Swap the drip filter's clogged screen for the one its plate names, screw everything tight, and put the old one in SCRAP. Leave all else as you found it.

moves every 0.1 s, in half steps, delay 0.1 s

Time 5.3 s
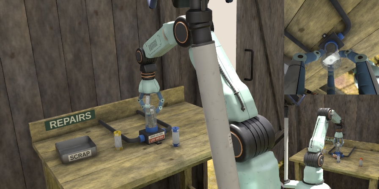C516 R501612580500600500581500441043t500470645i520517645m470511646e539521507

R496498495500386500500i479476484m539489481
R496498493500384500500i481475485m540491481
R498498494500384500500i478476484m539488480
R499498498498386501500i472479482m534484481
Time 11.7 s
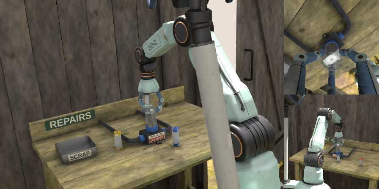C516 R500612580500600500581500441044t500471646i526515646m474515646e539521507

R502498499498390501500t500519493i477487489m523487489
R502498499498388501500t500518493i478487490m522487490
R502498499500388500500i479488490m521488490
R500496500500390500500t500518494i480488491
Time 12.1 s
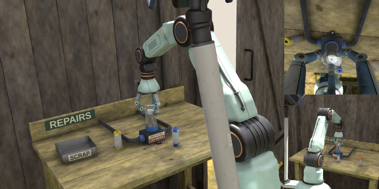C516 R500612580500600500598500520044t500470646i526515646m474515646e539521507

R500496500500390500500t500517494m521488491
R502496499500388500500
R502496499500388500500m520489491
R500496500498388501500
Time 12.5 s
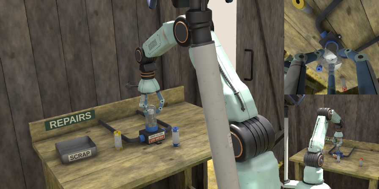C516 R500611579500600501551500586044t500470647i526515646m474515646e540521507

R500496500498388501500i481489491
R500496500500388500500
R500496500500388500500
R500496500500390500500
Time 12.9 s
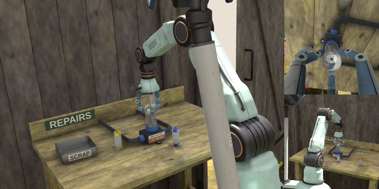C516 R500611579500600500470500595044t500470647i526515646m474515646e540521507

R500496500500388500500
R500496500500388500500
R500496500498390501500
R500496500498388501500
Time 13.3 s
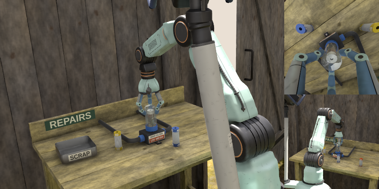C516 R500611580500600500409500542044t500470647i526515646m474515646e540521507

R500496500500388500500
R500496500500390500500
R500496500500390500500
R500494500500388500500
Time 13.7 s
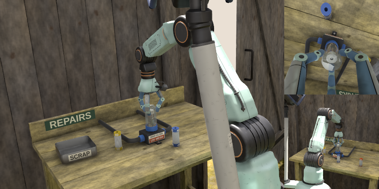C516 R500611580500600500408500462044t500470647i526515646m474515646e540521507

R500494500500388500500
R500494500500390500500
R500494500500388500500
R499494498498390501500
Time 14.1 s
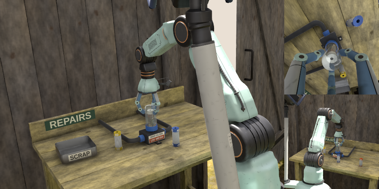C516 R500611580500600501466500406044t500471647i526515646m474515646e540521507

R499494498498396501500i481487491
R500494500500436500500
R502494499500478500500
R502494499500496500500
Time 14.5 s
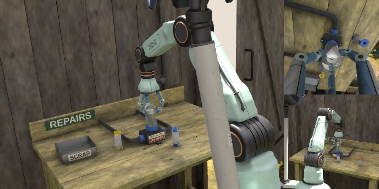C516 R500611580500600500526500403044t500471647i526515647m474515647e540521507

hold
Rt500513496i485491494m515491494
R500496500t500504499i495497499m505497499
R500498500500504500500t500499500i501500500m499500500
R501498497500510500500t500497500i503501500m497501500
R502500499500522500500t500495499i504502499m496502499
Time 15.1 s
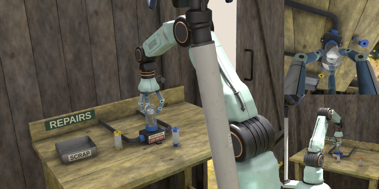C516 R500611580500600500525500403047t500469647i528516647m473516647e540521507

R500502500500556500500t500492499i506504499m493504499
R500502500500590500500m495503500
R499500498499604498500t500497500i503502500
R499500498499608498500
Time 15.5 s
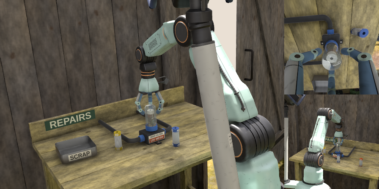C516 R500611580499600500484500401061t500461646i533519646m467519646e540521507

R500502500502608499500
R501500502502608499500
R500500500500610500500
R500500500500610500500
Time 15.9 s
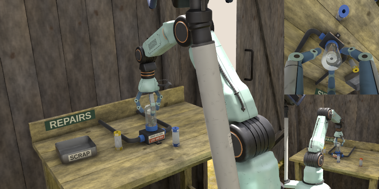C516 R500611580500600501418500443062t500461646i534519646m466519647e540521507

R500500500500608500500
R500500500500610500500
R500500500500608500500
R500500500500608500500
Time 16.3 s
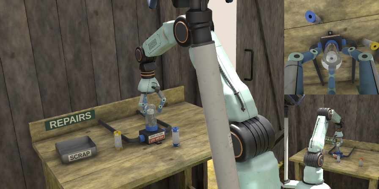C516 R500611579500600500403500523062t500461646i534519646m466519647e540521507

R500500500502610499500
R500500500502610499500
R500500500500608500500
R500500500500608500500
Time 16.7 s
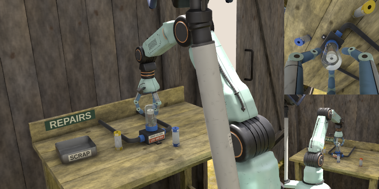C516 R500611580500600501451499587062t500461646i534519646m466519647e540520507

R500500500500610500500
R500500500500608500500
R500500500500608500500
R500500500502610499500
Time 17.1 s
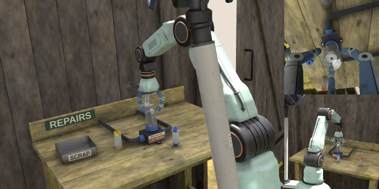C516 R500611579500600500529500596062t500461646i534519646m466519647e540521507

R500500500502608499500
R500500500500608500500
R500500500500610500500
R500500500502610499500
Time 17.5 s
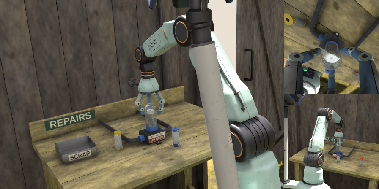C516 R500611579500600500590500544062t500461646i534519646m466519647e540521507

R500500500502608499500
R500500500500610500500t500505500i495498500m505497500
R500500500500608500500t500511500i490495500m511494500
R500500500500602500500t500511500i490494500m511494500
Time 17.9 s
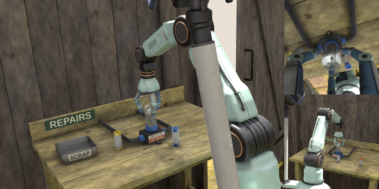C516 R500611580500600500593500464060t500462646i533519646m467519647e540521507

R500500500500562500500t500501500i497498500m503498499
R500500500500512500500t500505498i492496497m508494496
R500500500500456500500t500512495i484493493m515490492
R500500500500412500500t500514495i482491492m518489492
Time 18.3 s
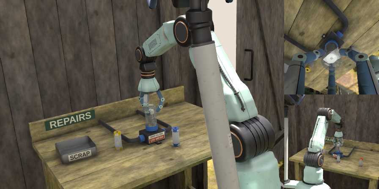C516 R500611579500600500567500426047t500468646i527515647m473516647e540521507

R500498500500392500500
R500498500500388500500i484490493
R500498500500386500500
R500496500500388500500
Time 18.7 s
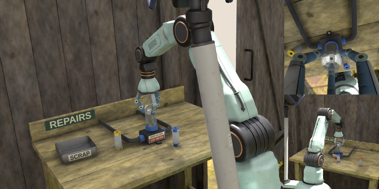C516 R500611580500600500599500490045t500469646i526515646m473515646e540521507

R500496500498390501500
R500496500498388501500
R500496500500390500500
R499496498500390500500
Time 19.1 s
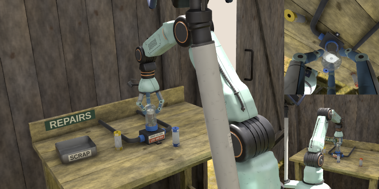C516 R500611580500600500574500568045t500469646i526515646m473515646e540521507

R499496498498390501500
R500494500498388501500
R500494500500388500500
R502494499500396500500
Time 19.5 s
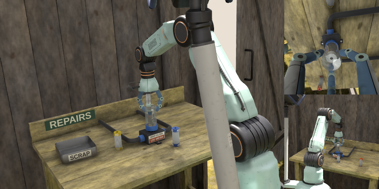C516 R500611580500600500500500600045t500469646i526515646m473515646e540521507

R502494499500434500500
hold
hold
R498502501500500500500
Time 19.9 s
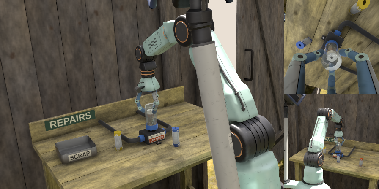C516 R500610580500600501452499588045t500469646i526515646m474515646e540520507

hold
R500496500
R502480499
R500458500m516489492
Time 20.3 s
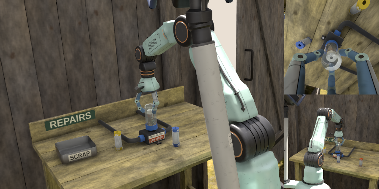C516 R500610580500600501452499587045t500469646i526515646m474515646e540520507

R500430500
R500410500
R502408499498506501500
R507416502498514501500
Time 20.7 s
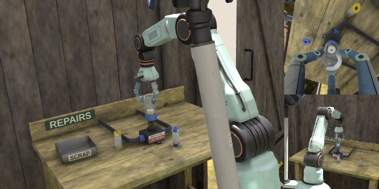C516 R500596580500600501452499587045t500469646i526515646m474515646e541518504

R527440505500520500500
R549470508499524498500
R573502511499528498500
R587532513500528500500
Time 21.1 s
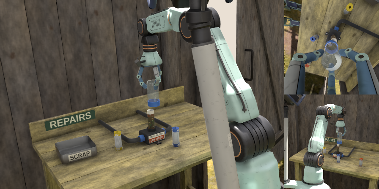C516 R506582580500600500464500593045t500469646i526515646m474515646e544516502

R589554512500530500500
R584566509500528500500
R579572509500528500500
R575574510499528498500
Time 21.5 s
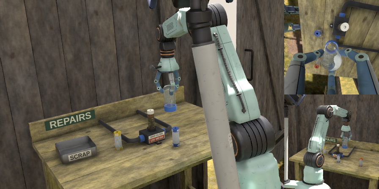C516 R525593583499600500485500599045t500469646i526515646m474515646e549515501

R573576511501528497500
R566578509502528499500m515489493
R544574504500528500500
R520570502499528498500
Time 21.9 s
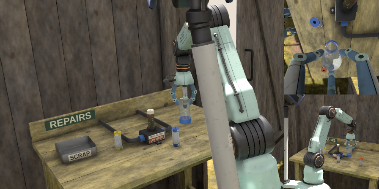C516 R541610585499600500507500600045t500469646i526515646m474515646e552516505

R507554502501522497500
R502536499502516499500
R500516500500508500500
hold
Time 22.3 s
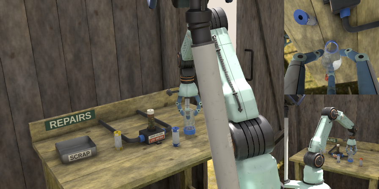C516 R544622586500600500524500597045t500469646i526515646m474514646e552518509

R500500500500500500500
R499498498
hold
R500504500
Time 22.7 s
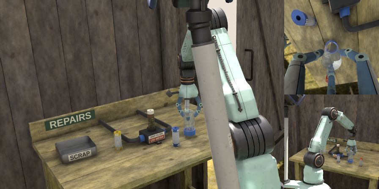C516 R543622586500600500525500597045t500469646i526515646m474514646e552518510

R500508500
R500510500
R500508500
R500508500
